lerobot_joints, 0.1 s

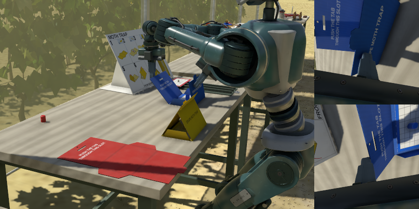R joints 89 18 -84 70 -91 98 -46, 540 -85 105, -5 -1 -100, -99 -14 5, 0. L joints 100 -14 -100 106 69 -97 39, 336 -115 89, 56 8 -83, -82 -12 -56, 0. Torso joints 311. Base. Camera -351 1338 503, 49 -81 -30, -85 -52 2
{"right_j1.pos": 89.2, "right_j2.pos": 17.9, "right_j3.pos": -83.5, "right_j4.pos": 69.9, "right_j5.pos": -90.8, "right_j6.pos": 97.9, "right_j7.pos": -45.7, "right_grip.pos": 0, "left_j1.pos": 99.8, "left_j2.pos": -14.2, "left_j3.pos": -99.9, "left_j4.pos": 106.0, "left_j5.pos": 68.9, "left_j6.pos": -96.8, "left_j7.pos": 38.6, "left_grip.pos": 0, "t1.pos": 311.2, "forward.pos": 0.0, "left.pos": 0.0, "turn_left.pos": 0.0}

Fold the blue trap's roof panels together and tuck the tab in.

{"right_j1.pos": 90.6, "right_j2.pos": 14.9, "right_j3.pos": -84.4, "right_j4.pos": 63.4, "right_j5.pos": -83.9, "right_j6.pos": 105.2, "right_j7.pos": -47.9, "right_grip.pos": 0, "left_j1.pos": 99.7, "left_j2.pos": -14.5, "left_j3.pos": -102.9, "left_j4.pos": 105.5, "left_j5.pos": 65.4, "left_j6.pos": -96.4, "left_j7.pos": 39.2, "left_grip.pos": 0, "t1.pos": 312.1, "forward.pos": 0.0, "left.pos": 0.0, "turn_left.pos": 0.0}
